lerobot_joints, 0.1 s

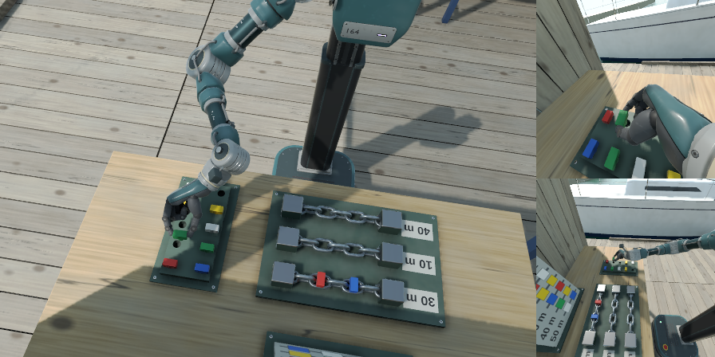R joints 25 44 -31 94 -4 -75 134, 636 -376 82, 72 2 -69, 4 -100 1, 16, tips 15 25 124, 15 68 125, 7 44 65, -10 41 58, -21 41 52. Torso joints 763. Base. Camera 1002 -150 986, -52 -3 -85, -14 99 5
{"j1.pos": 25.0, "j2.pos": 44.2, "j3.pos": -31.1, "j4.pos": 94.4, "j5.pos": -4.5, "j6.pos": -75.5, "j7.pos": 133.9, "grip.pos": 17, "thumb_x.pos": 15.0, "thumb_y.pos": 24.5, "thumb_z.pos": 123.8, "index_x.pos": 15.2, "index_y.pos": 68.0, "index_z.pos": 124.8, "middle_x.pos": 6.7, "middle_y.pos": 43.6, "middle_z.pos": 65.0, "ring_x.pos": -9.6, "ring_y.pos": 40.5, "ring_z.pos": 57.6, "little_x.pos": -21.4, "little_y.pos": 40.6, "little_z.pos": 52.2, "t1.pos": 762.9, "forward.pos": 0.0, "left.pos": 0.0, "turn_left.pos": 0.0}

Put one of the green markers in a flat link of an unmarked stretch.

{"j1.pos": 20.3, "j2.pos": 47.2, "j3.pos": -30.4, "j4.pos": 104.5, "j5.pos": -3.7, "j6.pos": -71.0, "j7.pos": 132.7, "grip.pos": 2, "thumb_x.pos": 16.2, "thumb_y.pos": 40.8, "thumb_z.pos": 119.8, "index_x.pos": 17.2, "index_y.pos": 51.9, "index_z.pos": 120.1, "middle_x.pos": 6.7, "middle_y.pos": 44.6, "middle_z.pos": 63.0, "ring_x.pos": -9.7, "ring_y.pos": 40.8, "ring_z.pos": 56.9, "little_x.pos": -21.1, "little_y.pos": 40.8, "little_z.pos": 51.9, "t1.pos": 762.8, "forward.pos": 0.0, "left.pos": 0.0, "turn_left.pos": 0.0}
